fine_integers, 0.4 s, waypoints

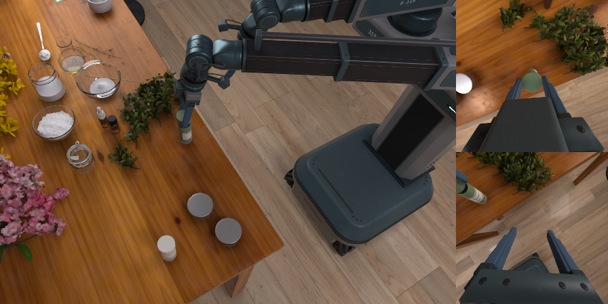R 587 -344 128, 29 -21 -93, -61 -79 -1, 66. L 780 -257 117, 19 -6 -98, -33 -94 0, 42. Camera 1027 325 986, -29 -42 -86, -86 50 5
58676,-34399,12774,28274,-9655,5245,6572,77992,-25739,11695,30522,-5165,3150,4192

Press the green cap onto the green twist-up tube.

58619,-34370,12777,28268,-9640,5195,6612,78053,-25594,11680,30505,-5153,3150,3271
